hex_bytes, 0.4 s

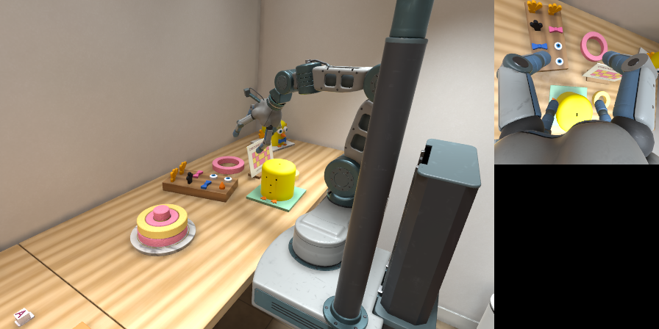R 34 356 1064, -38 80 47, 88 15 45, 121, tips 0 -70 158, 70 0 157, 0 69 157, -70 0 158. Base. Camera 609, 1 41 91, 100 -3 0

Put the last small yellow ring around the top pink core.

96CC868A066C7C692E3FA800800800800800800800800800800800800800800800
